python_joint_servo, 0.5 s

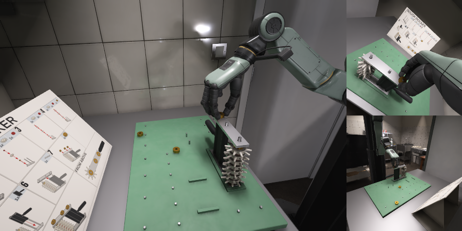R joints 6 -5 133 11 -92 -15, 488 18 189, 0 0 -100, 97 23 0, 16, tips 19 38 148, 31 72 150, 8 75 150, -14 49 72. Torso joints 816. Base. Camera 631 481 422, 2 -89 -46, -100 0 -4
arm.servo_j([0.101, -0.090, 2.315, 0.200, -1.610, -0.259])
arm.gripper.move(0.016)
arm.move_thumb(0.019, 0.038, 0.148)
arm.move_index(0.031, 0.072, 0.150)
arm.move_middle(0.008, 0.075, 0.150)
arm.move_ring(-0.014, 0.049, 0.072)
torso.move(0.816)
base.move(0.000, 0.000, 0.000)

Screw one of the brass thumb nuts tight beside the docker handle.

arm.servo_j([0.003, -0.115, 2.340, 0.002, -1.581, -0.002])
arm.gripper.move(0.002)
arm.move_thumb(0.021, 0.048, 0.146)
arm.move_index(0.030, 0.067, 0.148)
arm.move_middle(0.008, 0.068, 0.148)
arm.move_ring(-0.014, 0.051, 0.068)
